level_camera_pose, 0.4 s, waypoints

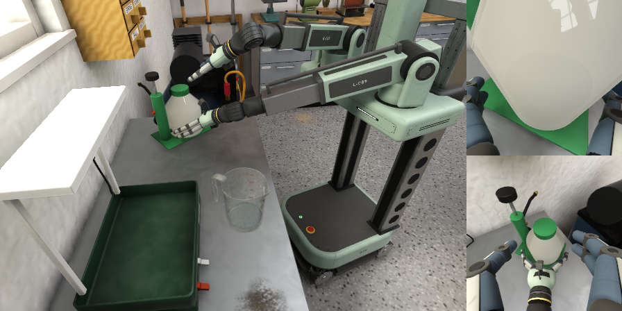R -140 373 965, -76 57 32, 39 -1 92, 88, tips 0 -53 146, 12 52 147, -12 52 146. L -208 594 987, -81 42 42, 46 0 89, 126, tips 0 94 132, 12 -93 134, -12 -93 134. Camera 1537, -3 62 79, 100 4 0
R465593491424557532539499592088t500500500i500500500m500500500 L448648497419542542546500589126t500500500i500500500m500500500

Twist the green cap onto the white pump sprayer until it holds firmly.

L457642492420542542546500589126
